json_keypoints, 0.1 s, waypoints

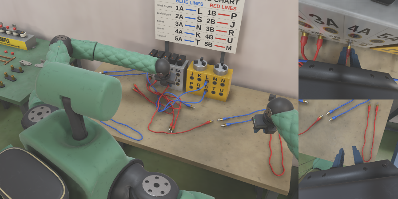R 676 -333 178, 32 27 -91, 65 -76 0, 27. L 836 242 56, 49 12 -86, 24 -97 0, 12. Base. Camera -256 -527 1076, 58 49 -65, 62 -78 -3
{"right": {"points": [638.1, -364.9, 287.0, 661.1, -314.7, 177.9, 691.3, -350.4, 177.9]}, "left": {"points": [777.7, 227.5, 160.2, 840.2, 226.6, 56.4, 832.4, 257.9, 56.5]}, "base": [0.0, 0.0, 0.000]}

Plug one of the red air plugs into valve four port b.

{"right": {"points": [639.4, -364.7, 286.6, 662.2, -315.0, 177.2, 691.9, -351.1, 177.0]}, "left": {"points": [787.8, 229.9, 157.9, 849.2, 235.6, 54.5, 844.0, 255.1, 54.4]}, "base": [0.1, 0.0, -0.001]}
